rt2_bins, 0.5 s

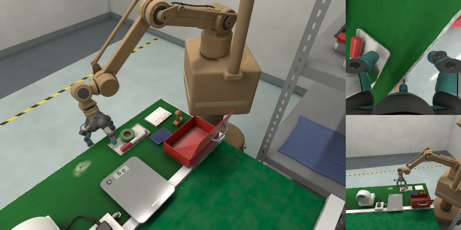R 557 427 0, -30 29 -91, 64 -64 -42, 105, tips 0 -63 120, 54 31 120, -54 31 120. Camera 322 1138 783, -5 -73 -68, -100 7 0

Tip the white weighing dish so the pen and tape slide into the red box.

0 129 128 120 128 128 128 53 128 128 128 128 128 128 128 128 128
